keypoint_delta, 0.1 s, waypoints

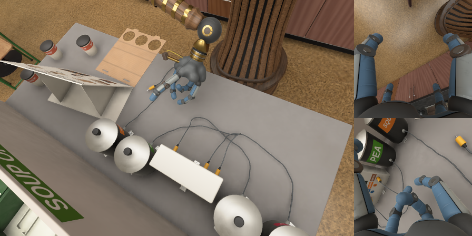R -122 686 369, -52 69 -51, 55 72 42, 95, tips 0 -141 158, 18 1 178, 0 -26 113, -17 1 179. L 860 340 447, 0 100 0, -94 0 34, 195, tips 0 110 179, 110 0 179, 0 -110 179, -110 0 179. Base. Camera 762, -17 91 37, 98 18 0

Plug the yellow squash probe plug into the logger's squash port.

R485505519493502513490496505t500500500i500500500m500500500r500500500 L500500499500500501500500501 B500500500
